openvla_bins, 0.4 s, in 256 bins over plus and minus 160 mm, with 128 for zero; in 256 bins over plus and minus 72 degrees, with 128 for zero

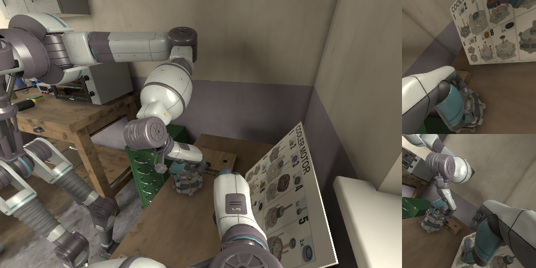R 62 163 438, 11 42 90, 7 -91 41, 19, tips 24 31 133, 25 86 135, 8 54 93. L -44 153 645, -5 79 62, -86 28 -42, 3, tips 24 -41 133, 27 -76 135, 9 -54 86. Base. Camera 535, -4 -86 -51

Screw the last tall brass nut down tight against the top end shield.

128 128 128 128 128 128 41 128 128 128 128 128 128 128 128 128 127 129 126 126 87 103 0 128 128 128 128 133 128 128 128 130 128 128 128
